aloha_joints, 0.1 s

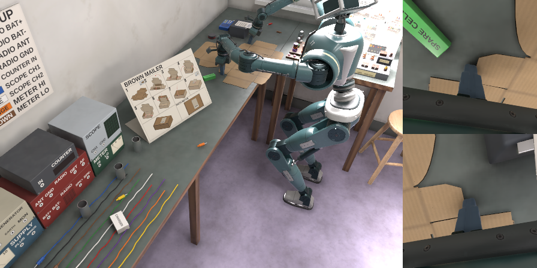R joints -60 139 28 85 112 -40 28, 568 -351 15, 28 -1 -96, 0 -100 1, 0. L joints 88 10 -96 58 91 -84 48, 575 61 15, 0 1 -100, 1 -100 -1, 0. Torso joints 276. Base. Camera -76 1563 1083, 34 -64 -69, -89 -46 0
[1.529, 0.181, -1.669, 1.008, 1.585, -1.462, 0.838, 0.00, -1.040, 2.431, 0.488, 1.482, 1.955, -0.706, 0.487, 0.00, 0.276, 0.000, 0.000, 0.000]

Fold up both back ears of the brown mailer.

[1.545, 0.176, -1.653, 1.010, 1.597, -1.477, 0.840, 0.00, -1.020, 2.429, 0.506, 1.486, 1.976, -0.732, 0.475, 0.00, 0.276, 0.000, 0.000, 0.000]
